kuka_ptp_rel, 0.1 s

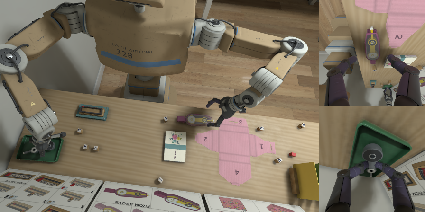R joints 111 22 -134 79 -71 0 121, 506 -393 836, 18 -42 -89, 92 40 0, 12, tips 0 -15 145, 0 14 146. L joints 106 83 -92 128 -78 23 -37, 280 343 891, 2 -40 -92, 100 6 0, 76, tips 0 47 146, 0 -46 146. Torso joints 420. Base. Camera 594 113 1693, -38 -1 -92, -11 99 4

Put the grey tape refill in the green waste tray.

R: PTP_REL {A1 -0.38, A2 0.01, A3 0.00, A4 -0.07, A5 0.19, A6 -0.27, A7 0.08}
R: GRIP(0.3)
R: SET_thumb({thumb_x 0.0, thumb_y -3.2, thumb_z 1.5})
R: SET_index({index_x 0.0, index_y 3.8, index_z 2.5})
L: GRIP(76.7)
